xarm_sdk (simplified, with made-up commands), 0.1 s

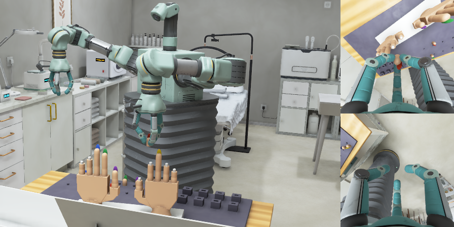R 418 -281 306, 0 0 -100, -61 -79 0, 39, tips 0 -28 146, 24 14 146, -24 14 147. L 462 476 274, 0 -1 -100, 65 -76 1, 12, tips 0 14 146, 12 -7 146, -13 -7 146. Base. Camera 1232 1550 653, -60 -77 -22, -79 61 4
right.set_servo_cartesian([418.0, -281.3, 306.0, -179.9, 0.3, -37.5])
right.set_gripper_position(236)
right.move_thumb(0.0, -27.7, 146.3)
right.move_index(23.6, 14.2, 146.2)
right.move_middle(-24.3, 13.8, 146.7)
left.set_servo_cartesian([462.2, 475.7, 274.1, 179.7, 0.3, 40.8])
left.set_gripper_position(74)
left.move_thumb(0.0, 14.2, 145.9)
left.move_index(11.6, -7.0, 146.2)
left.move_middle(-12.8, -7.3, 145.7)
base.move(0.0, 0.0, 0.0)

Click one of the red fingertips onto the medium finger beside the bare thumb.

right.set_servo_cartesian([418.1, -281.5, 306.0, -179.9, 0.3, -37.5])
right.move_thumb(0.0, -26.9, 146.3)
right.move_index(23.8, 14.2, 146.1)
right.move_middle(-24.4, 13.8, 146.6)
left.set_servo_cartesian([465.6, 488.4, 253.5, 179.9, 0.0, 43.1])
left.set_gripper_position(0)
left.move_thumb(0.0, -3.3, 136.4)
left.move_index(-9.9, 7.5, 130.8)
left.move_middle(8.7, 4.2, 131.7)
base.move(-0.1, 0.0, 0.0)
